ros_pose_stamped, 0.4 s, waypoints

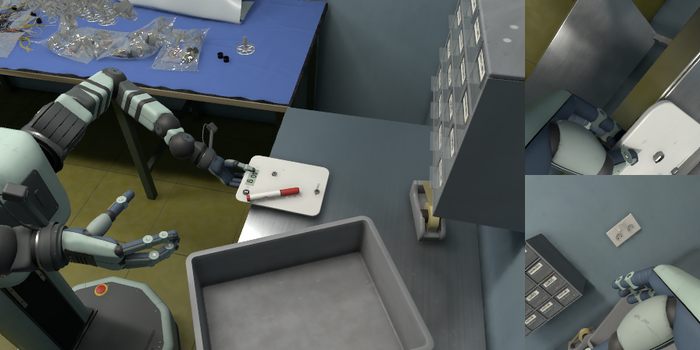R 472 -60 383, 47 88 -7, 87 -47 -13, 81, tips 13 -10 103, 18 89 104, 3 90 105, -11 90 102. L 472 384 9, 99 -2 11, -11 -1 99, 8, tips 13 -25 104, 16 -45 106, 5 -45 105, -10 -45 102. Camera 747 -372 863, -21 65 -73, 96 26 -5
right_pose: {position: {x: 0.4720, y: -0.0600, z: 0.3829}, orientation: {x: -0.650, y: -0.336, z: -0.560, w: 0.388}}
right_gripper: {position: 0.0806}
right_thumb: {thumb_x: 0.0125, thumb_y: -0.0103, thumb_z: 0.1033}
right_index: {index_x: 0.0178, index_y: 0.0890, index_z: 0.1043}
right_middle: {middle_x: 0.0033, middle_y: 0.0896, middle_z: 0.1053}
right_ring: {ring_x: -0.0106, ring_y: 0.0899, ring_z: 0.1022}
left_pose: {position: {x: 0.4718, y: 0.3840, z: 0.0088}, orientation: {x: 0.480, y: 0.464, z: 0.526, w: 0.528}}
left_gripper: {position: 0.0082}
left_thumb: {thumb_x: 0.0130, thumb_y: -0.0245, thumb_z: 0.1044}
left_index: {index_x: 0.0165, index_y: -0.0452, index_z: 0.1056}
left_middle: {middle_x: 0.0053, middle_y: -0.0455, middle_z: 0.1053}
left_ring: {ring_x: -0.0098, ring_y: -0.0453, ring_z: 0.1021}

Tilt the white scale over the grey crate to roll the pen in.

right_pose: {position: {x: 0.4718, y: -0.0600, z: 0.3830}, orientation: {x: -0.650, y: -0.336, z: -0.560, w: 0.388}}
left_pose: {position: {x: 0.4715, y: 0.3843, z: 0.0122}, orientation: {x: 0.461, y: 0.440, z: 0.546, w: 0.544}}
left_gripper: {position: 0.0000}
left_thumb: {thumb_x: 0.0166, thumb_y: -0.0569, thumb_z: 0.0893}
left_index: {index_x: 0.0165, index_y: -0.0254, index_z: 0.0958}
left_middle: {middle_x: 0.0044, middle_y: -0.0350, middle_z: 0.1001}
left_ring: {ring_x: -0.0096, ring_y: -0.0409, ring_z: 0.0998}
